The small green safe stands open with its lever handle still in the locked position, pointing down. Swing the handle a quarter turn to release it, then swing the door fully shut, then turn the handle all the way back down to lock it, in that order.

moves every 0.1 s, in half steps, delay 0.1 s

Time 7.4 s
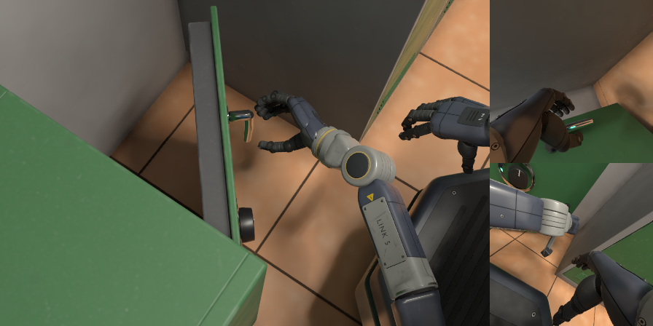C569 R586720345500600500417500556096t515488623i521606624m504606625r487607622l472604602e681695317 L516741363417555507491500400046t515484624i521423625m504423626r488422622l473420609e572710259

hold
R502502498
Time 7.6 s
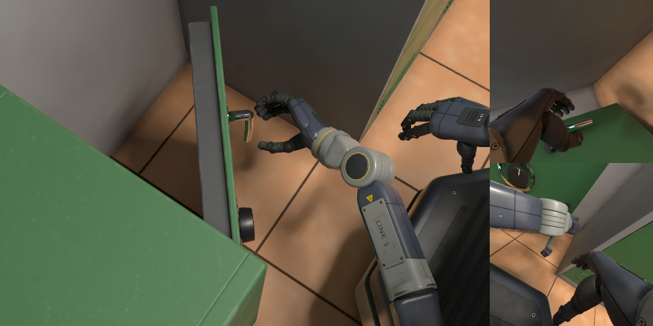C569 R586720345500600500417500556096t515488623i521606624m504606625r487607622l472604602e680696317 L516741364417555507491500400046t515484624i521423625m504423626r488422622l473420609e572711259

hold
Lt500499500m500502499r500501500l500501500
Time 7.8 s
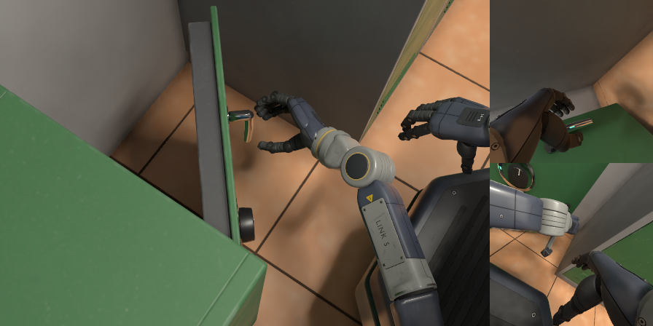C569 R586720345500600500417500556096t515488623i521606624m504606625r487607622l472604602e681696317 L516741363417555507491500400046t515484624i521423625m504423626r488422622l473420609e572711259

R500500500 L496506498t500495500i500504500m500506499r500505500l500505500
L486514499
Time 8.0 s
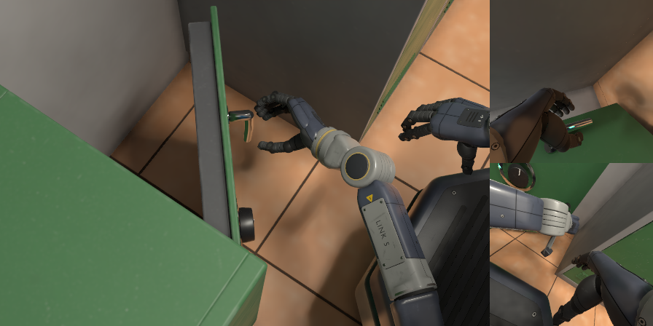C569 R586721344500600500417500556096t515488623i521606624m504606625r487607622l472604602e681696317 L516741364417555507491500400045t515484624i521423625m504423626r488422622l473420609e572711259

L476520502i500504500r500505500l500505500
L472522503t500497500i500504500m500504500r500505500l500505500
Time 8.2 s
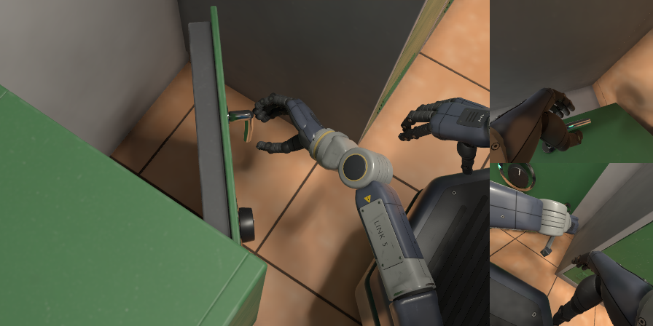C569 R586721345500600500417500556096t515488623i521606624m504606625r487607622l472604602e681696317 L515743363417555507491500400039t515480624i521425625m504428625r488425622l473424609e572711259

L470522503t500497500i500504500m500504500r500505500l500505500
L468520503t500497500i500504500r500505500l500505500
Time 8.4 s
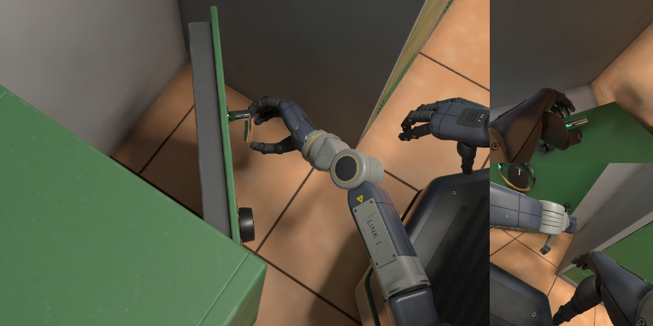C569 R586721345500600500417500556096t515488623i521606624m504606625r487607622l472604602e681696317 L512745364417555507491500400035t515479624i521427625m504429625r488428622l473427609e571710260

L470518503t500497500i500504500m500504500r500505500l500505500
L476516502t500497500i500504500m500504500r500505500l500505500
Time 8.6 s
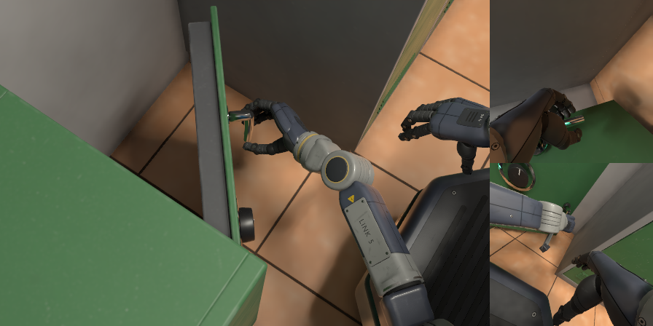C569 R586721345500600500417500556096t515488623i521606624m504606625r487607622l472604602e681696317 L508748364417555507491500400031t515477624i521430625m504432625r488431622l473430609e570710261

L482510502t500497500i500504500r500505500l500505500
L486508499t500496500i500504500m500504500r500505500l500505500
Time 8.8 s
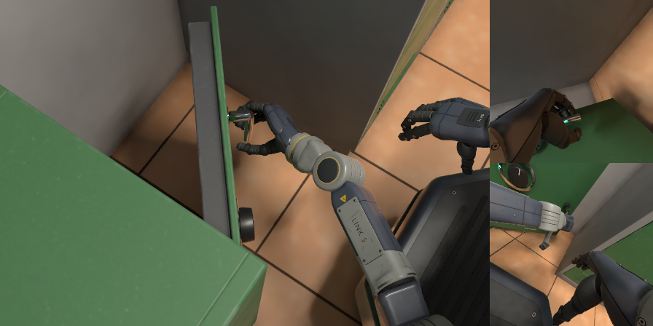C569 R586721345500600500417500556096t515488623i521606624m504606625r487607622l472604602e681696317 L505749364417555507491500400027t515475624i521432625m504434625r488434622l472433609e569710262

L492504501t500496500i500504500m500504500r500505500l500505500
Lt500496500i500504500m500504500r500505500l500505500
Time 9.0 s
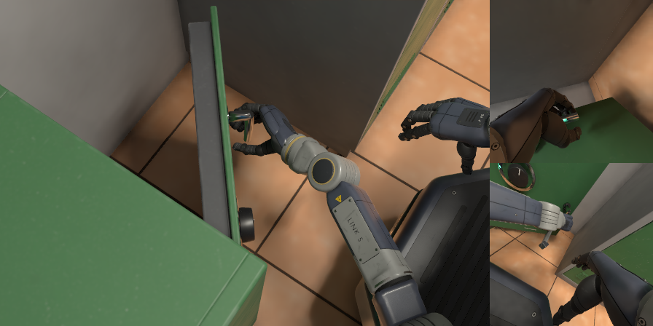C569 R586721345500600500417500556096t515488623i521606624m504606625r487607622l472604602e681696317 L504751364417555507491500400023t515474624i521435625m504436625r488437622l472436609e568710263

Lt500496500i500504500m500504500r500505500l500505500
Lt500496500i500504500m500504500r500505500l500505500
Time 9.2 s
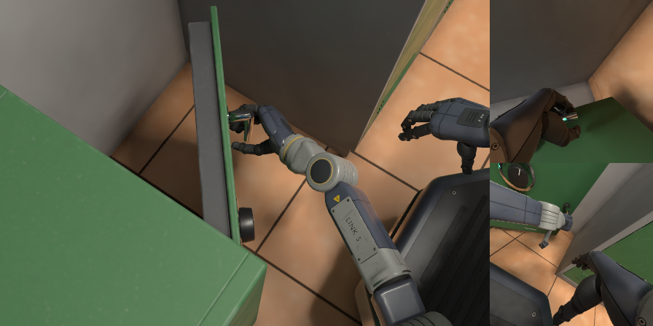C569 R586721345500600500417500556096t515488623i521606624m504606625r487607622l472604602e681696317 L503751365417555507491500400018t515471624i521437625m504439625r488440622l472439609e568709263

Lt499496500i500504500m500504500r500506500l500505500
Lt499496500i500504500m500504500r500506500l500505500
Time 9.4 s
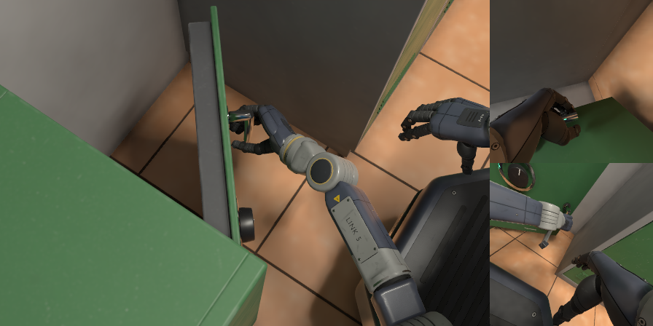C569 R586721345500600500417500556096t515488623i521606624m504606625r487607622l472604602e681696317 L503751365417555507491500400013t516469624i521440625m504441625r488443622l472442609e568709263

Lt500496500i500504500m500504500
Lt500496500i500504500m500504500
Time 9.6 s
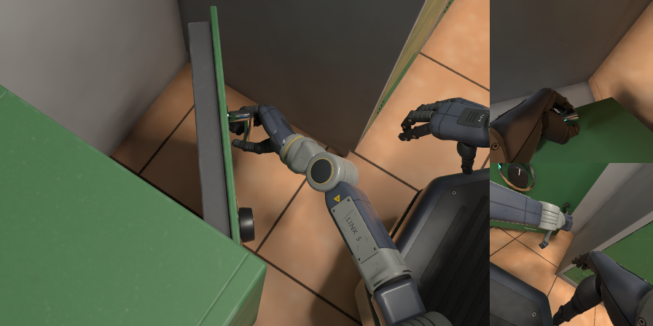C569 R586721345500600500417500556096t515488623i521606624m504606625r487607622l472604602e681696317 L504751365417555507491500400008t515466624i521442625m504444625r488447622l472445609e568709263

L499498492494498503500t500496500i500505500m500504500
L500498482486498505500t500496500i500505500m500503500
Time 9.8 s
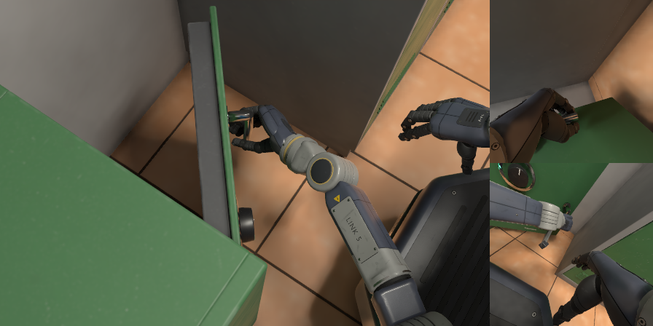C569 R586721345500600500417500556096t515488623i521606624m504606625r487607622l472604602e681696317 L504751365417555507491500400004t515464624i521444625m504446625r488449622l472447609e568709263

L503496470479498508500t500495500i500502500
L504494457475498510500t500495500i500504498
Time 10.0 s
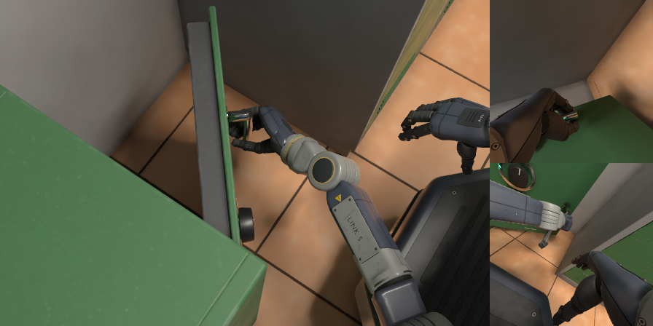C569 R586721345500600500417500556096t515488623i521606624m504606625r487607622l472604602e681696317 L504750363416554505492495400001t515462624i521442627m504448625r488449622l472447609e568710263

L504494451469498511500t500496499i499515496r500504500l500504500
L500492452465498511500t502486494i498526493m500504498l501501500
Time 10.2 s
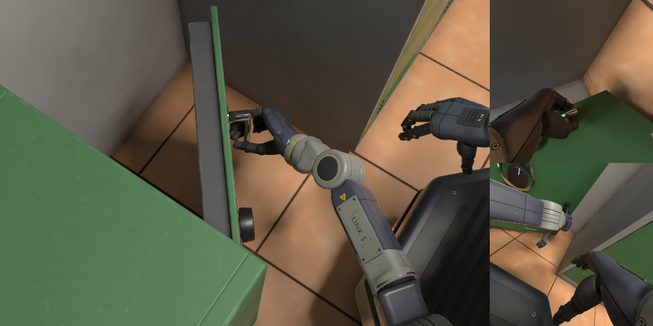C569 R586721345500600500417500556096t515488623i521606624m504606625r487607622l472604602e681696317 L504749360414550500492486401004t515459624i522431629m504449625r488449622l472447609e569710262

L496488454465498511500t503474486i497532489m500508496l502504499
L494484454467500511500t504470482i497534487m501509495l503505498
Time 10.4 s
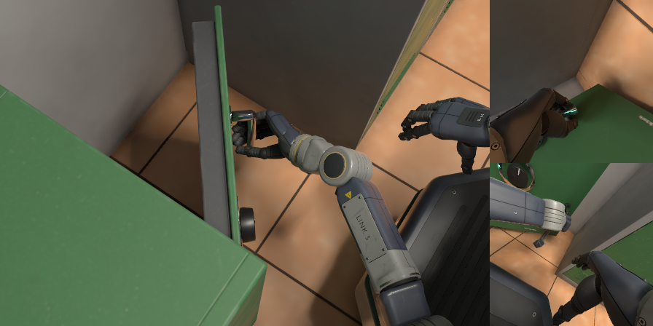C569 R586721345500600500417500556096t515488623i521606624m504606625r487607622l472604602e681696317 L505748357412546493493473404000t516455623i522435628m504449625r487452622l470445610e569710262

L494480458467502511500t502480488i497528489
L497478462467502509500t503479487i497529488l503505499
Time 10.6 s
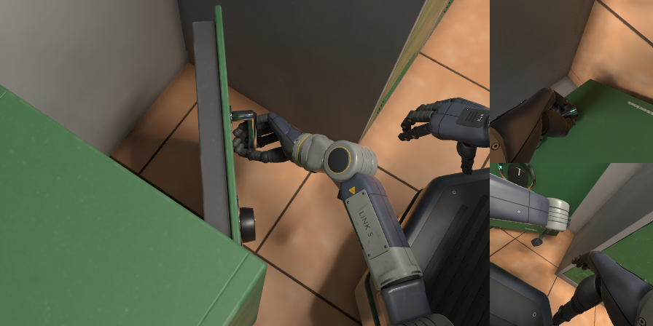C569 R586721345500600500417500556096t515488623i521606624m504606625r487607622l472604602e681696317 L505747353410542488494460409000t517448620i522440627m504453623r488452622l470444610e568710263

L495474464469504509500l503504499
L495472468469506509500
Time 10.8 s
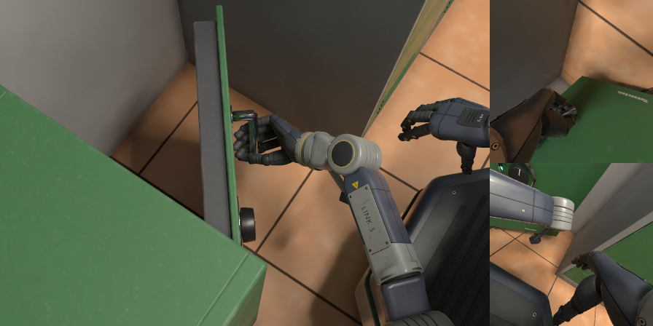C569 R586721344500600500417500556096t515488623i521606624m504606625r487607622l472604602e681696317 L505745351409537483495447415000t517448619i521440627m505454623r488452622l470444610e568709264

L495470470468506507500
L495468472468508505500r501505498
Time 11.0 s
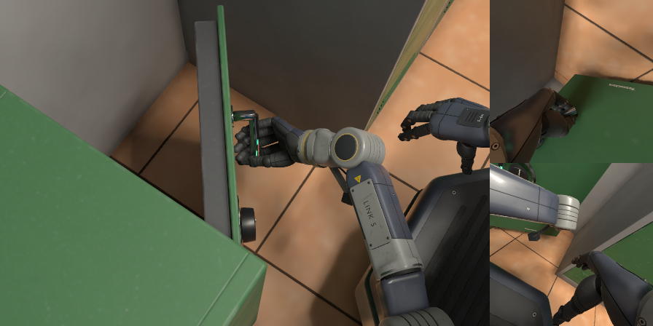C569 R586721345500600500417500556096t515488623i521606624m504606625r487607622l472604602e681696317 L506743348407532480495436423000t517447619i522440627m505454623r488452622l470443610e567709266

L494464474468510505500
L494462476468510505500
